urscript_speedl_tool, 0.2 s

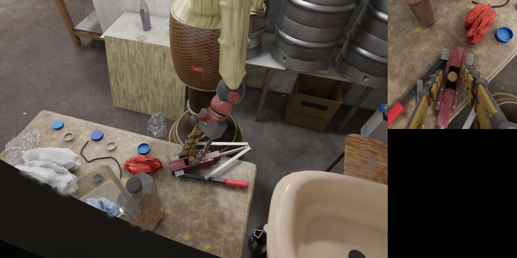R -17 735 461, -42 87 -26, -53 -1 85, 44. Camera 802, -1 79 62, 100 2 0

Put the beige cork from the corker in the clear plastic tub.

speedl(in_tool([-0.004, -0.002, 0.015, 0.00, 0.00, 0.00]), a=5)
rq_move(170)
